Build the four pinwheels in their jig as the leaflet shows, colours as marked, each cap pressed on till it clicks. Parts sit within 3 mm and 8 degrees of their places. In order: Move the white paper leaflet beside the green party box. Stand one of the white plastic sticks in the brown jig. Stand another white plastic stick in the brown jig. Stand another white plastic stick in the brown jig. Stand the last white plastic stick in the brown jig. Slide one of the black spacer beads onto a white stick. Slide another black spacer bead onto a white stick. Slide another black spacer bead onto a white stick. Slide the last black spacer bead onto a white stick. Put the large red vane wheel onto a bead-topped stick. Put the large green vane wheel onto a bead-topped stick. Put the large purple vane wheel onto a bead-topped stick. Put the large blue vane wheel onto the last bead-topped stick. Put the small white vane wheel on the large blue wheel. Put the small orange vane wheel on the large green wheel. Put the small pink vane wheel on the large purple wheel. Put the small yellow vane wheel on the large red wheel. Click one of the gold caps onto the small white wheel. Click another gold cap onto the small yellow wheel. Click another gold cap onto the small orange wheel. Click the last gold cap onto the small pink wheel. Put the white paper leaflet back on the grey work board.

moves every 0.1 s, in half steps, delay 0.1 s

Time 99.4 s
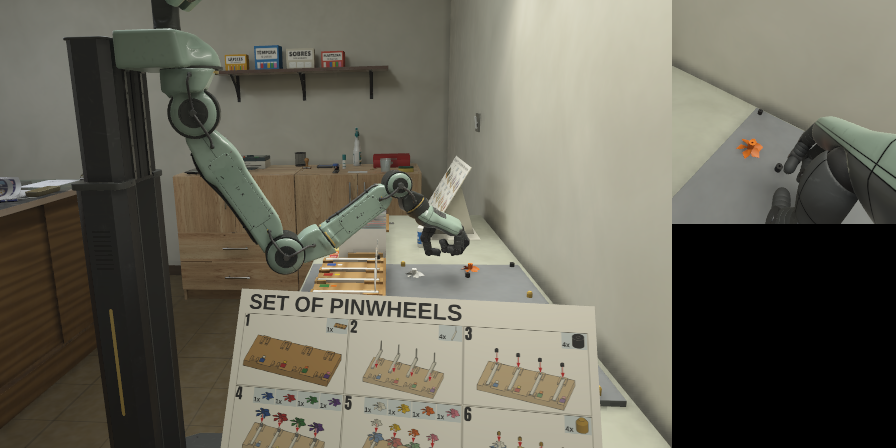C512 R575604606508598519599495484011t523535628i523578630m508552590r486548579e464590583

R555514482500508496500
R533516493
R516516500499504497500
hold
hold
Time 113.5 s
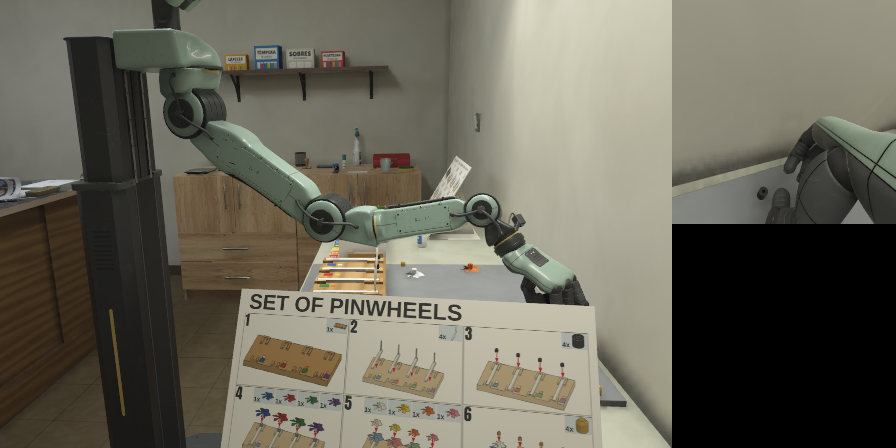C512 R607608504520598509561495421012t522535629i524578630m508553589r486549579e492561548

hold
hold
hold
R502506501
R503514504
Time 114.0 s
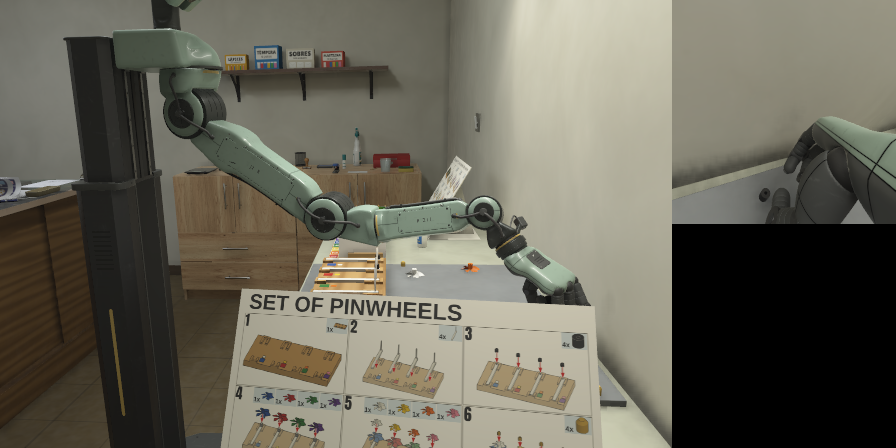C512 R608609504520598508560494420012t522535629i524578630m508553589r486549579e493560548

R504524505498500499500
R506532506
R507532508
R508528506t500501500i500498500
R506524506i500499500
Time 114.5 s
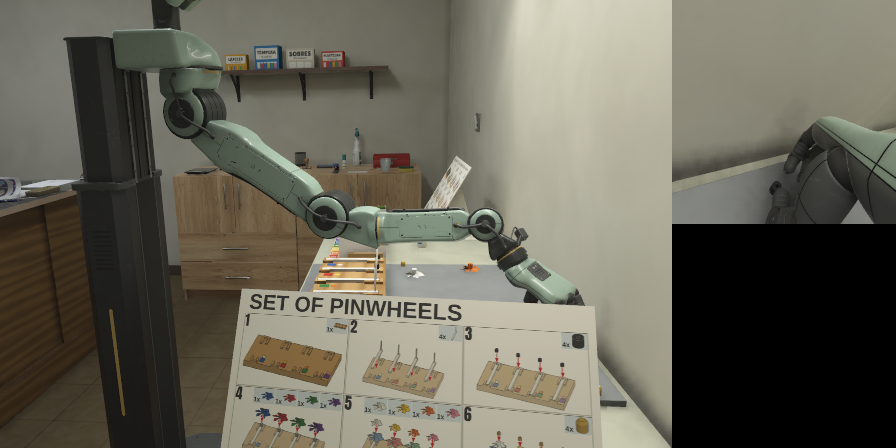C512 R610616505521598507560493420012t522535629i524578630m508553589r486549579e494560549

R504518505t500503499i500497499m500500499r500500499
R503510504t500502500i500498500m499500500r500499501
R502506501t500504500i501495500
Rm500500501
Ri501495500
